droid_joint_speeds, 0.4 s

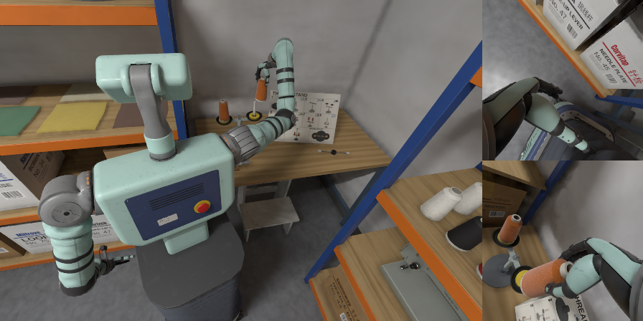R joints 37 70 30 83 119 -140 39, 439 -559 1164, -2 -2 -100, 99 14 -2, 39, tips 12 12 104, 18 63 105, 3 64 105. L joints -10 18 -6 53 94 -47 31, 195 261 505, 6 -90 -43, -42 -42 81, 81, tips 13 10 103, 18 -89 104, 3 -89 105. Torso joints 263. Base. Camera -426 37 1657, 61 -36 -70, -46 -89 6

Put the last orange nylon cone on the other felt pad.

[0.24, -0.22, -0.08, -0.24, -0.34, 0.06, -0.35, 0.70, 0.000, 0.000, 0.000, 0.000, 0.000, 0.000, 0.000, 0.000, 0.000, 0.00, 0.00, 0.01, -0.01, 0.01, 0.00, -0.02, 0.00, 0.000, 0.000, 0.000, 0.000, 0.000, 0.000, 0.000, 0.000, 0.000, 0.002, 0.000, 0.000, 0.000]
